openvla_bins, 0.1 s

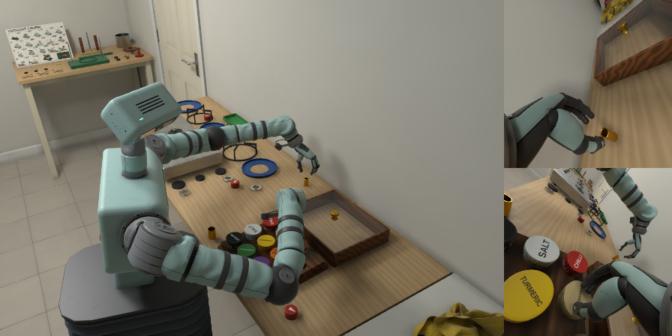R 107 199 1417, 4 86 51, 1 -51 86, 24, tips 13 21 104, 20 57 105, 5 58 105. L 219 11 1727, 4 86 51, -92 -17 36, 32, tips 13 -17 105, 20 -62 105, 5 -62 105. Base. Camera 969, -4 -86 -51

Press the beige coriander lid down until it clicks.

128 132 130 128 128 128 80 128 128 128 128 128 128 128 128 128 128 128 127 128 128 128 101 128 128 128 128 128 128 128 128 128 128 128 128
